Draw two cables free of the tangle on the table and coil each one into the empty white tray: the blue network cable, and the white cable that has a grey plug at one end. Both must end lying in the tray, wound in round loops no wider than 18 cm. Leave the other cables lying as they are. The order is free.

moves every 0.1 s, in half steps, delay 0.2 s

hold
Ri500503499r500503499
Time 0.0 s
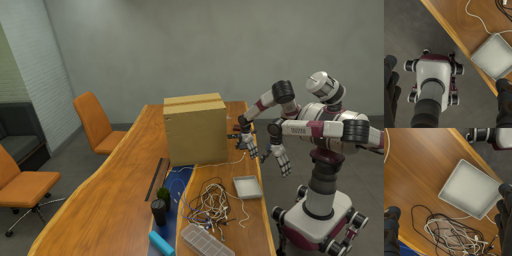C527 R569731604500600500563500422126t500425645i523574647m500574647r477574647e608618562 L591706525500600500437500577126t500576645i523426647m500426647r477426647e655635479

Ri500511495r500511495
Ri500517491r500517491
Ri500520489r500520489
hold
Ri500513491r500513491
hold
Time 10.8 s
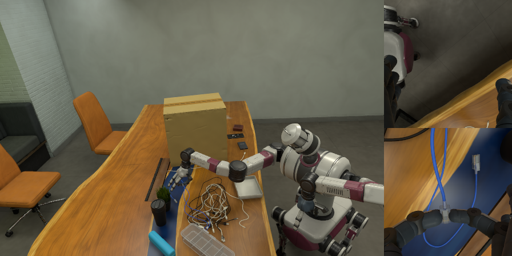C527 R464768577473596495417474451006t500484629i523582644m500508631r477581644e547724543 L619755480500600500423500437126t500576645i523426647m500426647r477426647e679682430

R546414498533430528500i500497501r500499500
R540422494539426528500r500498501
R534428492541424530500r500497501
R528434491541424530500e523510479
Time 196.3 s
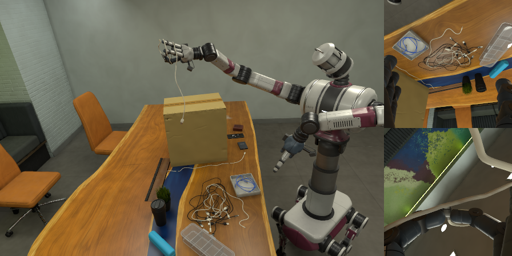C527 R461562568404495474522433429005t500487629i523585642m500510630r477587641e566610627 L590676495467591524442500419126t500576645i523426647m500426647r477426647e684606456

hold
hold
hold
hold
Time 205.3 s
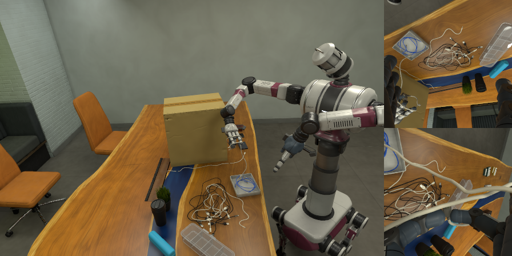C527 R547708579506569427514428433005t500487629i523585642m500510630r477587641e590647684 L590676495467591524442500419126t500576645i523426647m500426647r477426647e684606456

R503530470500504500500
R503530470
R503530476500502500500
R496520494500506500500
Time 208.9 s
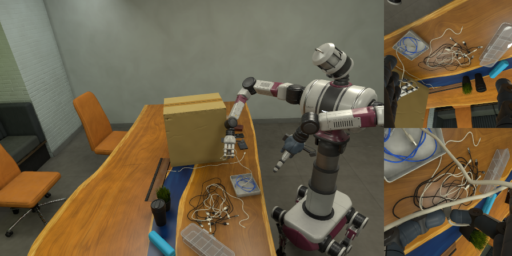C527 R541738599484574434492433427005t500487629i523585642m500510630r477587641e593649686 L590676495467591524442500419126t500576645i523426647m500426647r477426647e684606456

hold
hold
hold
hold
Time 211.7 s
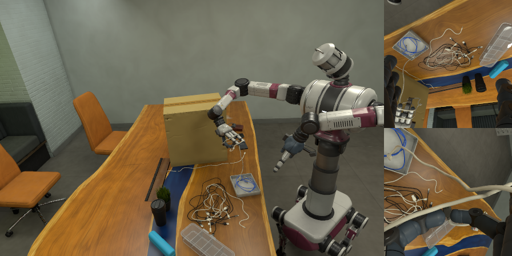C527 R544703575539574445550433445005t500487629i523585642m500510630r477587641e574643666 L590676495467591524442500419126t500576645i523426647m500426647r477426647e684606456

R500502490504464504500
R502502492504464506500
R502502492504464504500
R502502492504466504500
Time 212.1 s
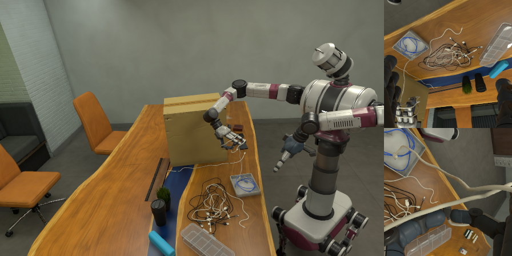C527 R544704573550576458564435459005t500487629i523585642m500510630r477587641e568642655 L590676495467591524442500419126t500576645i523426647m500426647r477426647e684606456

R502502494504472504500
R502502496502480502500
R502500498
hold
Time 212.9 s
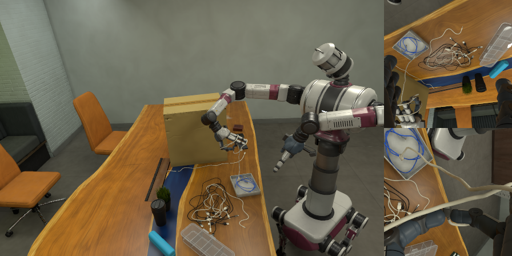C527 R545704571556579474575438475005t500487629i523585642m500510630r477587641e563641645 L590676495467591524442500419126t500576645i523426647m500426647r477426647e684606456

hold
R500500502
hold
hold
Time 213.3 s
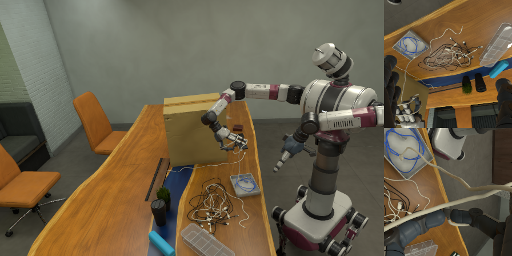C527 R545704571556579474575438475005t500487629i523585642m500510630r477587641e563641645 L590676495467591524442500419126t500576645i523426647m500426647r477426647e684606456

hold
R500510494
R501520488502500500500
R501526484
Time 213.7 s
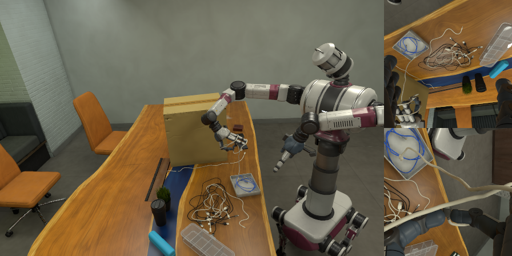C527 R545704571556579474575438475005t500487629i523585642m500510630r477587641e564641645 L590676495467591524442500419126t500576645i523426647m500426647r477426647e684606456

R499526484
R499524484
R501524484
R501524484
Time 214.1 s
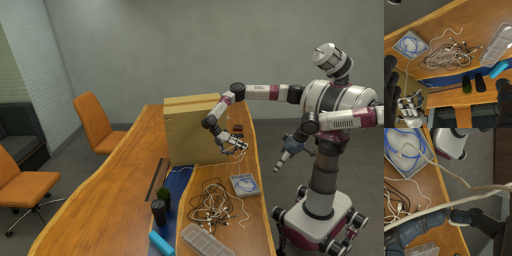C527 R545710568556579475575439475005t500487629i523585642m500510630r477587641e562642642 L590676495467591524442500419126t500576645i523426647m500426647r477426647e684606456

R499524484
R499524484
R501524486
R502524494
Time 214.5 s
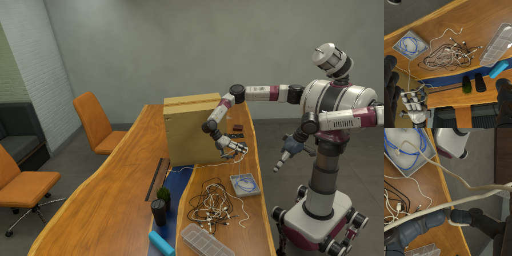C527 R545715565556579475575439475005t500487629i523585642m500510630r477587641e561644638 L590676495467591524442500419126t500576645i523426647m500426647r477426647e684606456

R504526504
R504534510
R505544514500502500500
R509548516500504500500
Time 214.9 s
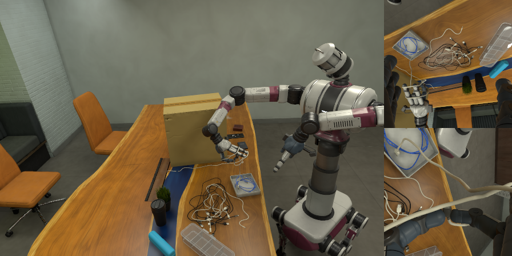C527 R545720564556579475575439475005t500487629i523585642m500510630r477587641e561646636 L590676495467591524442500419126t500576645i523426647m500426647r477426647e684606456

R511548517500508500500
R513548517500512500500
R515546517500516500500
R517546517500518500500
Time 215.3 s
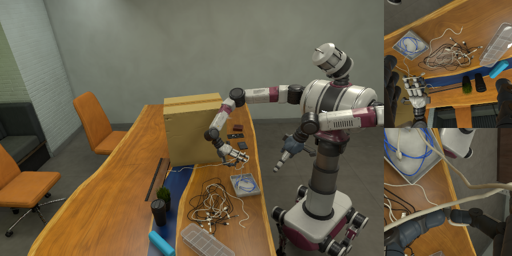C527 R547731567555579472573438471005t500487629i523585642m500510630r477587641e561650637 L590676495467591524442500419126t500576645i523426647m500426647r477426647e684606456

R517546517500520502500
R519546517500526502500
R519544519500532502500
R519544519500532500500
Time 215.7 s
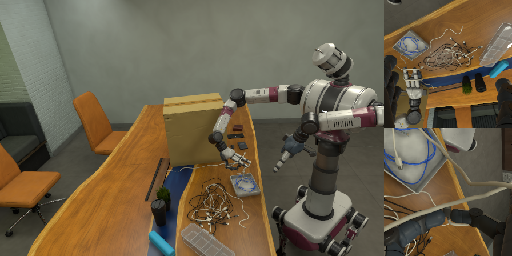C527 R550740570551579466570439463005t500487629i523585642m500510630r477587641e563653643 L590676495467591524442500419126t500576645i523426647m500426647r477426647e684606456

R517544517500532500500
R515536513502526502500
R512526511502520502500
R506512506
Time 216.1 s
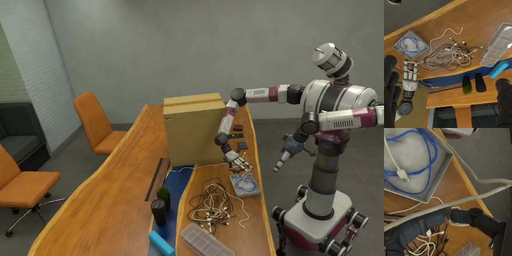C527 R555751574540579455558439446005t500487629i523585642m500510630r477587641e566655651 L590676495467591524442500419126t500576645i523426647m500426647r477426647e684606456

hold
hold
hold
hold
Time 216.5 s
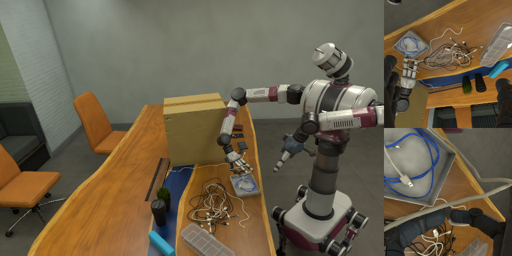C527 R556753575537580453555440442005t500487629i523585642m500510630r477587641e568655654 L590676495467591524442500419126t500576645i523426647m500426647r477426647e684606456

hold
R502508500500508500500
R504518502502516500500
R506528506504526502500
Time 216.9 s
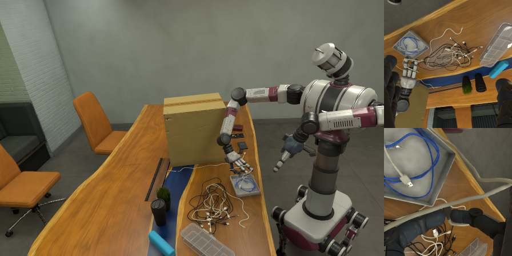C527 R556753575536580452555440442005t500487629i523585642m500510630r477587641e568655654 L590676495467591524442500419126t500576645i523426647m500426647r477426647e684606456

R508534508504532504500e511506521
R508536508504534504500e509508516
R508536508506536502500e504504506
R508534506506536502500
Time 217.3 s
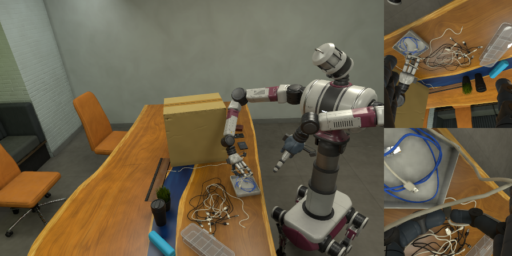C527 R557759576525582448543443430005t500487629i523585642m500510630r477587641e569656656 L590676495467591524442500419126t500576645i523426647m500426647r477426647e684606456

R506532504508534502500
R506530504512534503500
R508528502514532503500
R512524505512530501500
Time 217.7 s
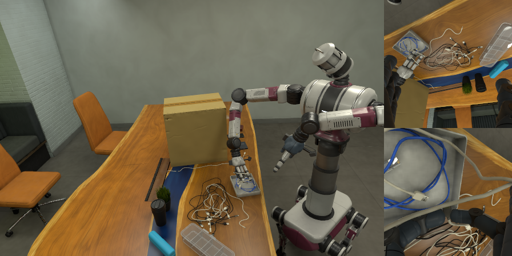C527 R558767577511585448524447418005t500487629i523585642m500510630r477587641e569656656 L590676495467591524442500419126t500576645i523426647m500426647r477426647e684606456

R508516510512528501500
R503512520516528501500
R505512526518530499500
R513512531520530499500
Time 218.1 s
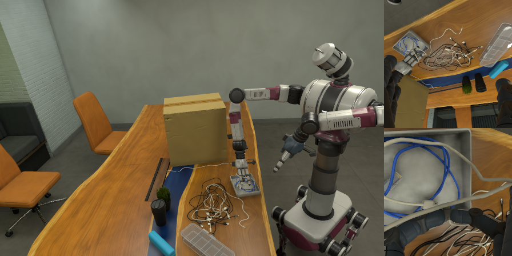C527 R560771578500589455506455411005t500487629i523585642m500510630r477587641e560645633 L590676495467591524442500419126t500576645i523426647m500426647r477426647e684606456

R520510533524528497500
R523506529526528495500
R521502525524526495500
R517502519524526493500
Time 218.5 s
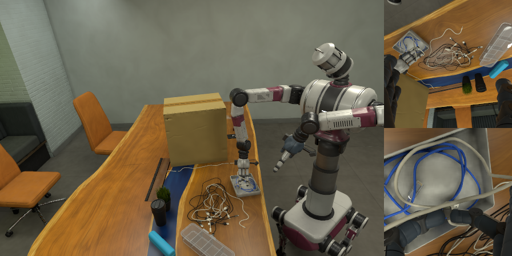C527 R563773585493595470485469406005t500487629i523585642m500510630r477587641e559639610 L590676495467591524442500419126t500576645i523426647m500426647r477426647e684606456

R512506509524524491500
R506506502522522491500
R504504498518516491500
R502502496512510495500
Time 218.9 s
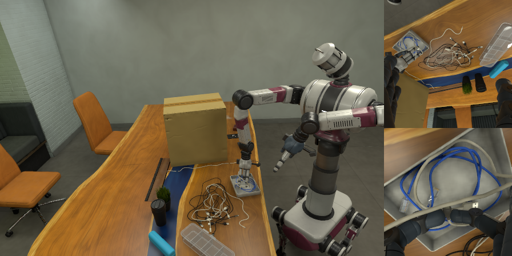C527 R566774589495599488466487407005t500487629i523585642m500510630r477587641e562637595 L590676495467591524442500419126t500576645i523426647m500426647r477426647e684606456

R500502498
hold
hold
hold
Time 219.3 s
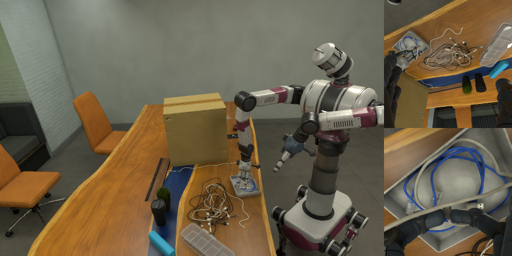C527 R566775589497600496459495409005t500487629i523585642m500510630r477587641e565637588 L590676495467591524442500419126t500576645i523426647m500426647r477426647e684606456

R500502500t500508495i500503498m500488493r500504498
Rt500502497i500508495m500496497r500508494
R500502500t500495499i500515489m500505500r500512491
Rt500493500m500508501
Rt500492501i500512490m500509501r500511491
Rt500492501i500511491m500506501r500509492
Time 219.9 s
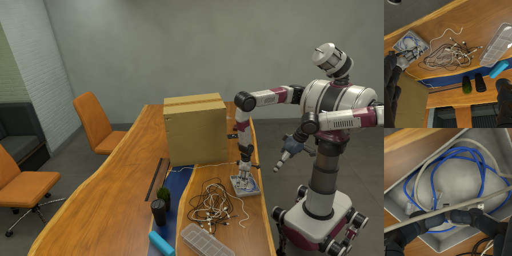C527 R566775589497600495460495409005t500487629i523591639m500510629r477593637e564638588 L590676495467591524442500419126t500576645i523426647m500426647r477426647e684606456

Ri500513488m500502500r500508493
Rt500499501i500506495m500500501r500499500
Rt500510506i500493505m500497508r500484513
Rt500528510i500458521m500498518r500455525
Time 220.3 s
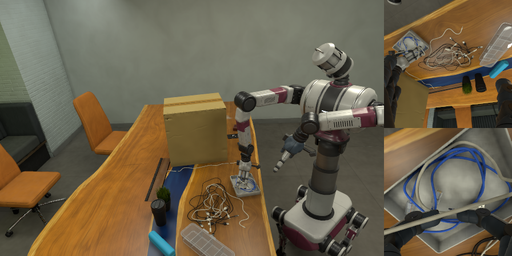C527 R566775589497600495460495409019t500482629i523596635m500518631r477603629e564638588 L590676495467591524442500419126t500576645i523426647m500426647r477426647e684606456

Rt500544507i500427523m500494522r500425524
Rt500552494i500426516m500491516r500430515
Rt500539491i500448505r500455505
Rm500488501r500481499
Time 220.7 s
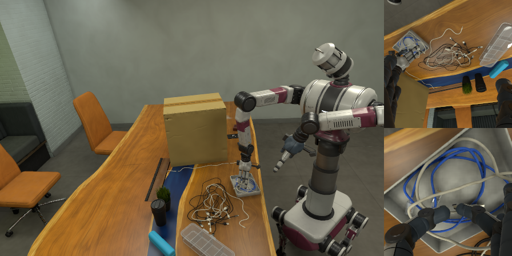C527 R566775589497600495460495409001t500500640i523567651m500519648r477564652e564638588 L590676495467591524442500419126t500576645i523426647m500426647r477426647e684606456

Rt500522485m500480498r500493499
Rt500517488i500491499m500478498r500495499
Rt500514490m500478498r500493499
hold
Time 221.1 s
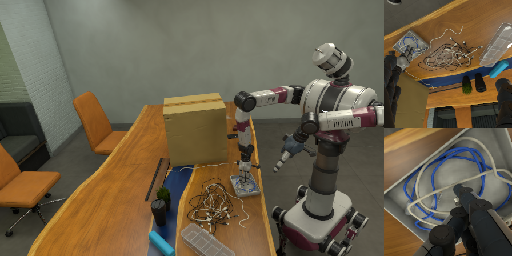C527 R566775589497600495460495409000t500523642i523516657m500533658r477516657e564638588 L590676495467591524442500419126t500576645i523426647m500426647r477426647e684606456

Rr500496499
Rr500500499
R500498500r500502500
R500486500r500501500
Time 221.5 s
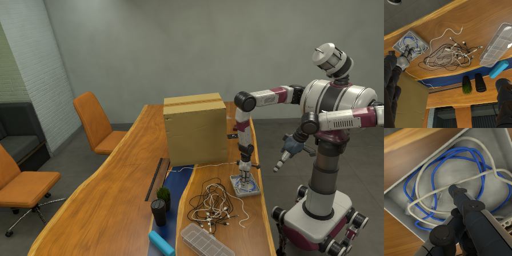C527 R566775589497600495460495409000t500523642i523510656m500534658r477510656e564638588 L590676495467591524442500419126t500576645i523426647m500426647r477426647e684606456

R500468500
R502446498
R504430498r500499500
R508420496
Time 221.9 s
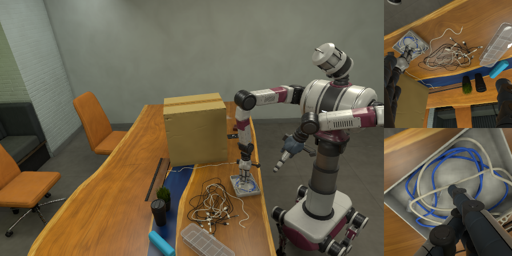C527 R566773589497600495460495409000t500523642i523509656m500534658r477511656e565634588 L590676495467591524442500419126t500576645i523426647m500426647r477426647e684606456

R516414493t500513490m500479499
R525410489t500512489
R529410487m500478499e542410494
R525424489t500514487e540424498
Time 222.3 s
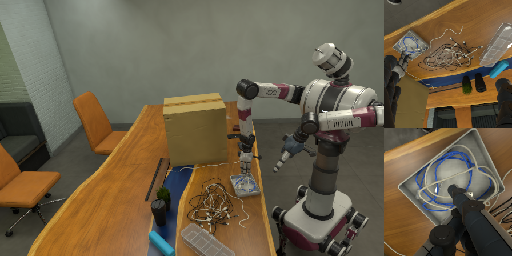C527 R568755588497600495460494409000t500523642i523509656m500534658r477510656e568617588 L590676495467591524442500419126t500576645i523426647m500426647r477426647e684606456

R518446493t500517485m500480499e530444501
R510472496t500516485m500482499e516470503
R502490498t500517483e506490502
Rt500515485m500483499e500498502
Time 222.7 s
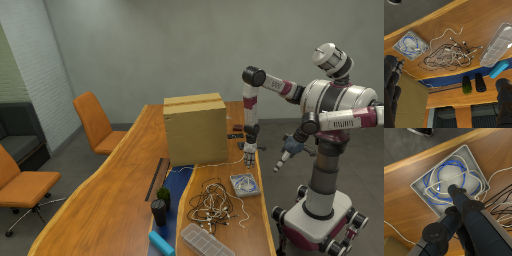C527 R573740586497600495460494409000t500520643i523509656m500532658r477509656e576601588 L591676495467591524442500419126t500576645i523426647m500426647r477426647e684606456

R500500500t500514486m500484499
Rt500515485m500485499
Rt500516483m500486499
Rt500505492i500506501m500495500r500513502
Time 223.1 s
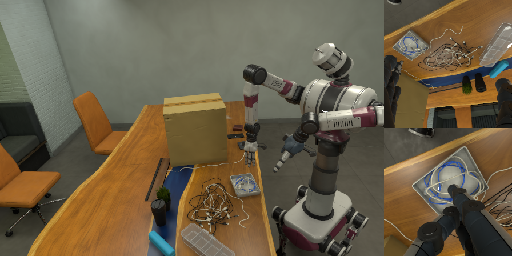C527 R574738585497600495460495409000t500518642i523509656m500530658r477509656e577600588 L590676495467591524442500419126t500576645i523426647m500426647r477426647e684606456

Rt500474506i500542500m500515499r500540500
Rt500440509i500571489m500536493r500570489
Rt500413502i500579478m500543490r500575477
Rt500421496i500562472m500538489r500560473
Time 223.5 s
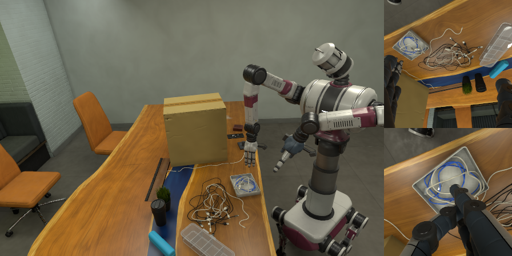C527 R574738585497600495460495409000t500514641i523517657m500530658r477521657e577600588 L590676495467591524442500419126t500576645i523426647m500426647r477426647e684606456

Rt500446491m500524491r500534479
Rm500514494r500519486
Rt500489496r500509492
Rt500496499
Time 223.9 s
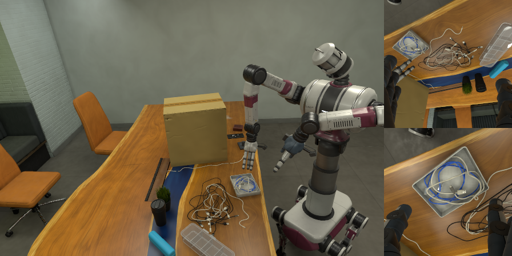C527 R574738585497600495460495409118t500433647i523596635m500569651r477594637e577600588 L590676495467591524442500419126t500576645i523426647m500426647r477426647e684606456

R500502500t500506501i500501499m500500498
R498508500498498500500t500516501m500493498
R494514500498494500500t500515501m500492498
R490522502496490500500t500512500m500495497
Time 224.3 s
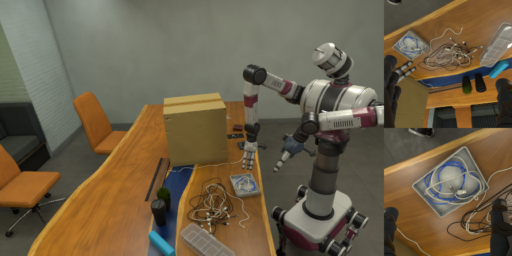C527 R574738585497600495460495409126t500423643i523602630m500571650r477599632e577600588 L590676495467591524442500419126t500576645i523426647m500426647r477426647e684606456

R488528503496488500500t500507500m500496498
R488532503496486502500t500506500m500493499
R488532501494486502500t500506500m500491499
R488532501494486500500t500506500m500490499
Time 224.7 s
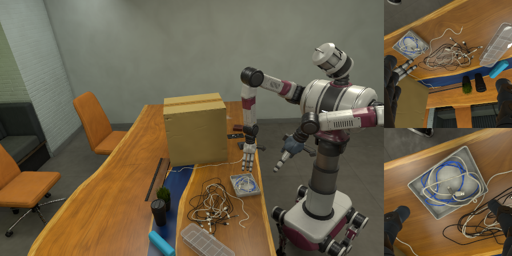C527 R572742586498600493466493406105t500439645i523602629m500562648r477599633e573605590 L590676495467591524442500419126t500576645i523426647m500426647r477426647e684606456

R488530503496488500500t500507500m500490499
R488532503496488502500t500507500m500488500
R488532501494486502500t500507500m500487500
R488530503494486502500t500507500m500487500e485532513
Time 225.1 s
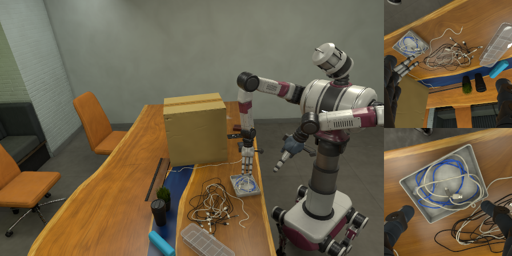C527 R569749586498599489475489404088t500445645i523602629m500551646r477598633e569612594 L590676495467591524442500419126t500576645i523426647m500426647r477426647e684606456

R488530503496486502500t500508500m500488500
R488532503496488500500t500508500m500488500
R488532501496488500500t500508500m500488500
R488532503496486502500t500509500m500488500
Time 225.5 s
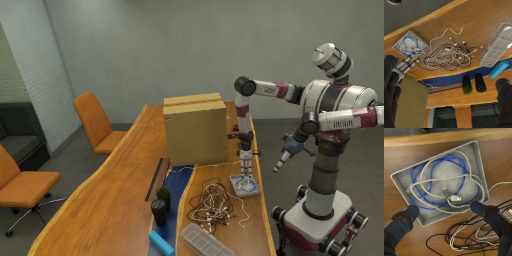C527 R567756587499599485486485402066t500452645i523602629m500536646r477598633e566619596 L590676495467591524442500419126t500576645i523426647m500426647r477426647e684606456

R488530503494486502500t500511500m500488500
R488530501494486500500t500512500m500495500
R490530504496488500500t500512500m500495500
R490524504496490502500t500512500
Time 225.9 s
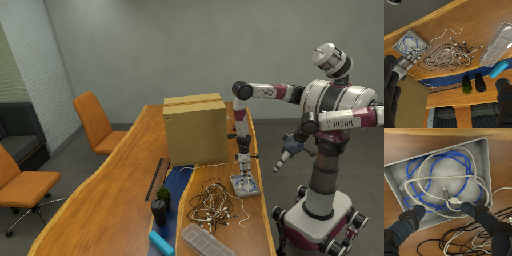C527 R564763587500598482495482402044t500461645i523602629m500523647r477598633e562626602 L590676495467591524442500419126t500576645i523426647m500426647r477426647e684606456

R492516502t500512500
R498508500498496500500t500503499i500499501m500494498r500504497
R500502500t500506498i500496504m500488496r500501499
Rt500501500i500501500m500499500r500504497
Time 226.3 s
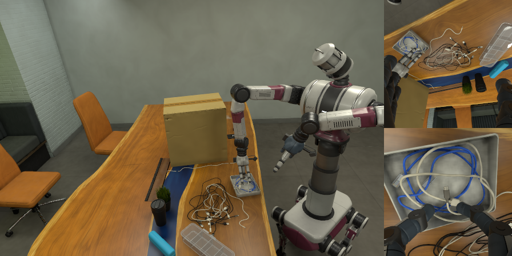C527 R562768588501598479503479402026t500474645i523602629m500519647r477598633e561632606 L590676495467591524442500419126t500576645i523426647m500426647r477426647e684606456

Rt500507498i500498501m500494498r500501499
Rt500502501i500502498m500507502r500502498
Rt500502500i500501499m500499500
R500508498t500500501i500504496m500506502r500503497
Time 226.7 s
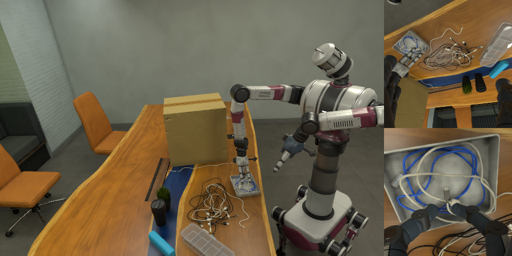C527 R562768588501598479504479402016t500478644i523601631m500513645r477602630e560632608 L590676495467591524442500419126t500576645i523426647m500426647r477426647e684606456

R502518494
R504530490i500504496
R504542490502500500500
R502542490i500504496
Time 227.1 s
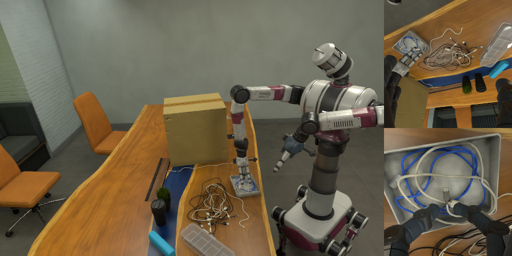C527 R562770587501598479504479402018t500480644i523599632m500516646r477600632e560634607 L590676495467591524442500419126t500576645i523426647m500426647r477426647e684606456

R502534492
R502524494
R500516496
R500510498
